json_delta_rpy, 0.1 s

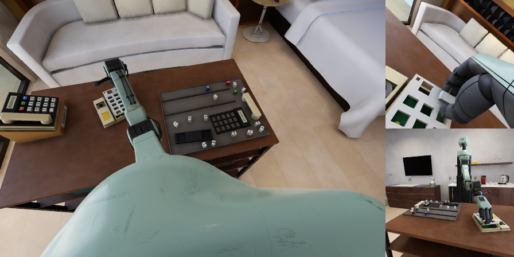R 864 147 875, 8 7 -99, 98 19 9, 26, tips 18 32 149, 31 75 150, 8 79 150, -14 51 67. Base. Head -20 60. Camera 92 -23 1567, 46 -17 -87, -35 -94 0

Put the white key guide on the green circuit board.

{"arm": {"position": {"x": 0.1, "y": 0.3, "z": -0.8}, "rotation": {"roll": 0.0, "pitch": 0.0, "yaw": -0.2}, "grip": 0.10}}
